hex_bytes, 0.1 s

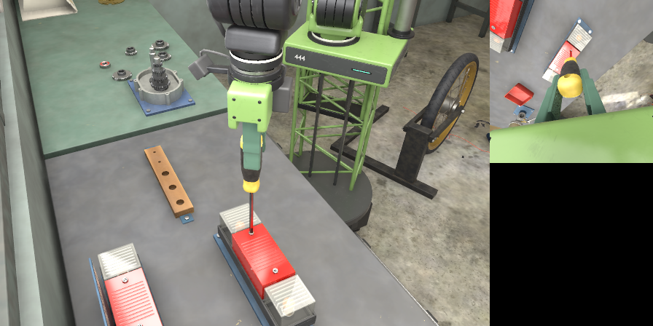R 14 387 474, 0 100 0, 21 0 98, 30. Base. Camera 1566, 0 64 77, 100 0 0

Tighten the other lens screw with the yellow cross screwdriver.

8008008007F87FB9F0CBE800800800
